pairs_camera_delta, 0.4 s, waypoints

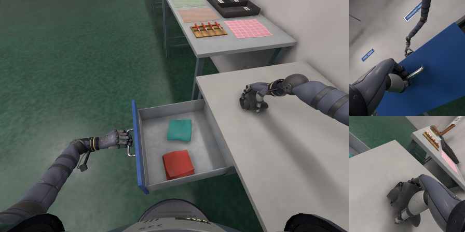R 368 -70 732, 0 59 81, -29 -77 56, 96, tips 15 -12 123, 21 101 126, 4 106 126, -12 106 122, -28 104 102. L -211 137 725, 75 25 62, -63 57 53, 0, tips 16 -42 123, 21 -50 124, 4 -47 122, -12 -50 121, -26 -59 109. Base. Head 0 54. Camera 1372, 0 -59 -81

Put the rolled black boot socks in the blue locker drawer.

R: position x=+1 y=+0 z=-2 rotation rx=+0.5 ry=+0.0 rz=+0.0 grip=-25 thumb thumb_x=+0 thumb_y=+18 thumb_z=+2 index index_x=+0 index_y=-10 index_z=+0 middle middle_x=+0 middle_y=-18 middle_z=+0 ring ring_x=+0 ring_y=-19 ring_z=+0 little little_x=+0 little_y=-10 little_z=+6 | L: position x=+0 y=-1 z=-3 rotation rx=+0.0 ry=-0.2 rz=-0.1 thumb thumb_x=+13 thumb_y=-36 thumb_z=-22 index index_x=-1 index_y=+20 index_z=-11 middle middle_x=+0 middle_y=+3 middle_z=-2 ring ring_x=+0 ring_y=+3 ring_z=-1 little little_x=+1 little_y=+0 little_z=+0 | base forward=+0 left=+0 turn_left=+0.0 | head pan=+0.0 tilt=-0.1
